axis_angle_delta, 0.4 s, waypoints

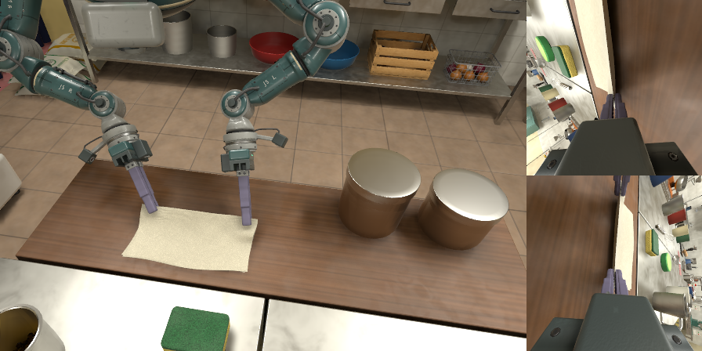R 353 91 879, 60 53 -60, 71 0 70, 2. L 351 289 879, 69 20 -69, -71 0 -71, 3. Camera 776 370 1432, -70 -9 -70, -15 99 3

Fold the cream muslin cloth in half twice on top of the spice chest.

right position: 0.1 -0.1 0.0; rotation: -0.49 -0.77 -0.41 0.1; gripper: 0.0
left position: 0.3 -0.2 0.6; rotation: 0.70 -0.14 -0.70 4.7; gripper: 0.0
